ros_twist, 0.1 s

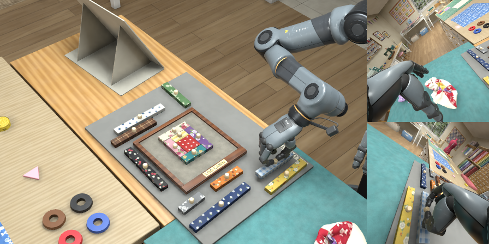R 452 -266 38, 6 -3 -100, 83 -56 7, 2, tips 17 32 107, 25 57 109, 6 44 69, -13 40 61. L 505 -29 287, 0 0 -100, -100 0 0, 96, tips 17 13 122, 29 -106 123, 6 -107 125, -18 -107 121. Camera 1352 80 1114, -58 -41 -70, -58 81 0

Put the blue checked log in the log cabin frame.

right_twist: {linear: {x: 0.038, y: -0.069, z: 0.078}, angular: {x: 0.00, y: 0.00, z: 0.44}}
right_gripper: {position: 0.000}
right_thumb: {thumb_x: 0.000, thumb_y: 0.000, thumb_z: 0.000}
right_index: {index_x: 0.000, index_y: -0.013, index_z: 0.000}
right_middle: {middle_x: 0.000, middle_y: 0.000, middle_z: 0.000}
right_ring: {ring_x: 0.000, ring_y: 0.000, ring_z: 0.000}
left_twist: {linear: {x: 0.000, y: 0.000, z: 0.000}, angular: {x: 0.00, y: 0.00, z: 0.00}}
left_gripper: {position: 0.096}
left_thumb: {thumb_x: 0.000, thumb_y: 0.000, thumb_z: 0.000}
left_index: {index_x: 0.000, index_y: 0.000, index_z: 0.000}
left_middle: {middle_x: 0.000, middle_y: 0.000, middle_z: 0.000}
left_ring: {ring_x: 0.000, ring_y: 0.000, ring_z: 0.000}
